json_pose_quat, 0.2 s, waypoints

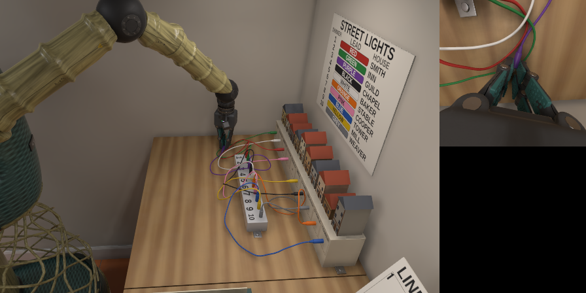R 852 69 22, 1 3 -100, -81 58 1, 9. Base. Camera 483 -939 718, 27 79 -55, 95 -32 1
{"arm": {"position": [0.852, 0.069, 0.022], "rotation": [0.013, -0.458, 0.889, 0.010], "gripper": 0.009}, "base": [0.000, 0.000, 0.000]}

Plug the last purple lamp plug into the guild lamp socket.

{"arm": {"position": [0.845, 0.071, 0.031], "rotation": [0.013, -0.473, 0.881, 0.010], "gripper": 0.000}}
